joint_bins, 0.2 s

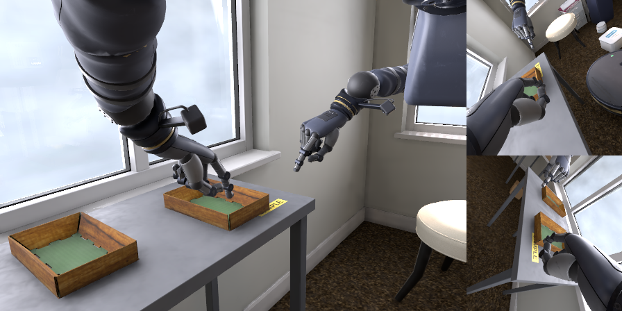R joints 30 60 -69 138 28 -46 14, 347 -104 869, 22 4 -98, 43 89 14, 0, tips 33 78 95, 29 110 122, 5 40 64, -10 37 59, -22 38 55. L joints 79 74 -105 110 120 -49 -75, 392 260 886, 0 -5 -100, 1 100 -5, 0, tips 32 -78 95, 29 -110 121, 5 -40 64, -10 -37 59, -22 -38 54. Torso joints 724. Camera 18 675 1115, 57 -78 -25, -81 -58 -4

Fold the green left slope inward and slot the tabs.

127 128 128 129 127 127 129 0 128 128 128 128 128 128 128 128 128 128 128 128 128 128 128 128 128 128 129 128 128 128 0 128 128 128 128 128 128 128 128 128 128 128 128 128 128 128 128
